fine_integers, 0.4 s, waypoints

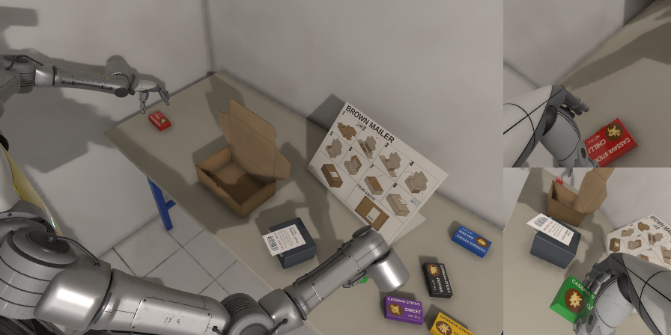R 694 -451 944, 0 -1 -100, 52 85 -1, 52, tips 13 15 134, 25 83 135, 7 84 136, -11 80 131. L 660 588 941, 0 0 -100, -100 1 0, 97, tips 10 5 134, 25 -107 137, 6 -110 135, -12 -110 131. Base. Camera 192 -644 1890, 43 53 -73, 77 -64 -1
69438,-45106,94447,8506,30224,-133,5214,1277,1498,13372,2530,8257,13522,672,8408,13561,-1115,8002,13120,65971,58802,94092,-22139,22286,-63,9717,950,506,13368,2456,-10666,13654,640,-10996,13520,-1159,-11023,13147,0,0,0

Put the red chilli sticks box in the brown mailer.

66247,-38252,99143,7317,30548,-97,3723,1277,3598,13072,2462,7178,13334,646,7768,13423,-1128,7703,13057,65898,57864,90286,-22347,22121,-58,8436,1104,-330,13385,2487,-10806,13498,637,-10205,13520,-1156,-10263,13144,8,-7,2
